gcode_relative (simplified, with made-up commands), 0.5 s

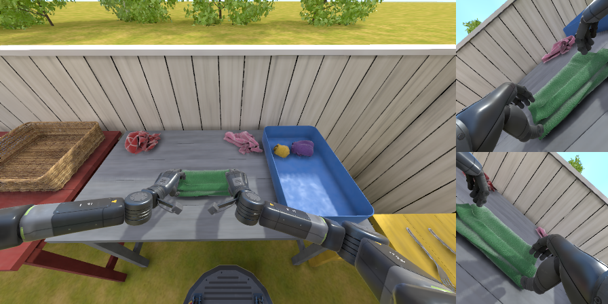R 447 -10 829, 37 7 -93, 91 19 37, 50, tips 15 14 124, 21 80 125, 4 79 125, -12 80 121, -28 82 109. L 447 203 829, 37 -7 -93, -91 20 -37, 50, tips 15 -14 125, 21 -79 125, 4 -79 125, -13 -80 121, -28 -82 109. Base. Head 0 43. Camera 94 1 1386, 70 0 -71, 0 -100 0

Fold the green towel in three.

T1 G91 G1 X-1.7 Y-0.1 Z3.1 A0.0 B0.0 C0.0 S50.3
T2 G91 G1 X-1.7 Y-0.1 Z3.0 A0.0 B0.0 C0.0 S50.2
